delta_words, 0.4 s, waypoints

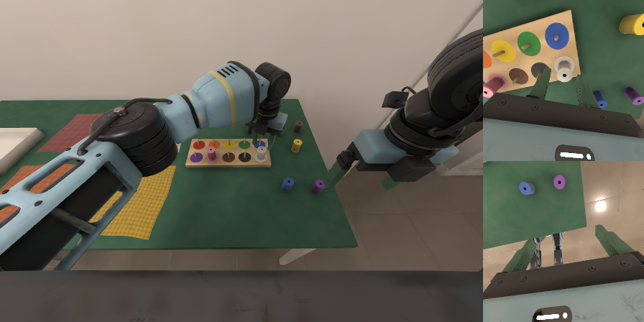R 236 280 164, 0 100 0, 100 0 0, 110. L 71 396 387, 0 100 0, 90 0 -44, 45. Base. Head 0 52. Camera 480, 0 79 62, 100 0 0

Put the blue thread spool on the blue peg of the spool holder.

R right 0 L left 57 up 23 away 13 tipaway 3 ccw 4 tipright 1 open 4 B500500500
